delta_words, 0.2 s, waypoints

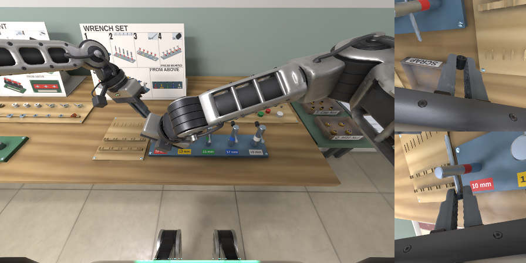R -121 345 255, -50 80 35, 85 53 -1, 9. L -177 341 366, 39 92 -1, -84 36 40, 12. Base. Head 0 50. Camera 426, 0 77 64, 100 0 0

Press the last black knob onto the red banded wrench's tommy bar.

R right 0 tipaway 0 close 9 L right 35 down 2 near 3 tipnear 8 ccw 17 tipright 7 close 12 B500500500
